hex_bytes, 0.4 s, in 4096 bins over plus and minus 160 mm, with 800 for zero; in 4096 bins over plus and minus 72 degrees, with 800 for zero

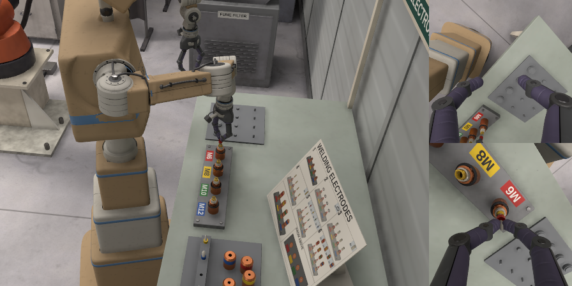R 65 1126 1312, -2 100 1, -65 -2 76, 0, tips 0 -7 146, 0 9 147. L -61 1024 1624, 0 100 0, 79 0 61, 49, tips 0 33 146, 0 -33 147. Base. Camera 1245, 2 66 75, 100 -4 0

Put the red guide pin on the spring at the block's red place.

80580284F800800800FFF8008008008008008008008008008008008009B6800800800800800800800800800
